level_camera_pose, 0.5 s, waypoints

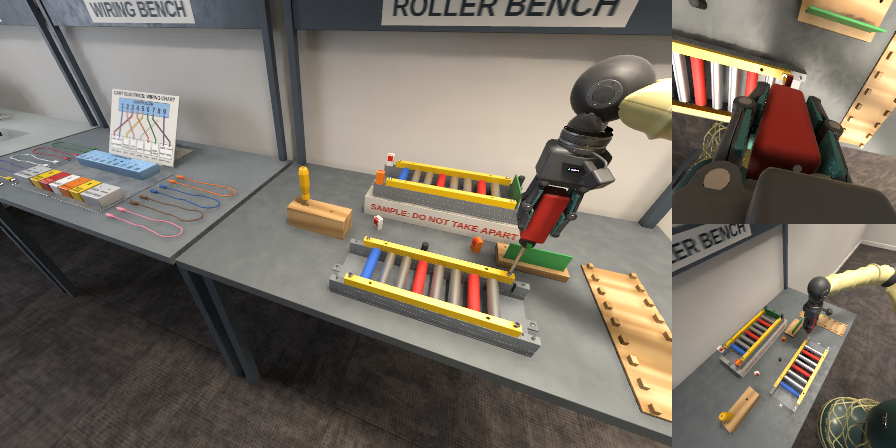R 397 317 429, 1 100 -1, 91 -1 -42, 42. Base. Camera 539, 0 61 79, 100 0 0
R599579357501600499591499458042 B500500500

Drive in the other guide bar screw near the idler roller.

R589572334501600499590499457032
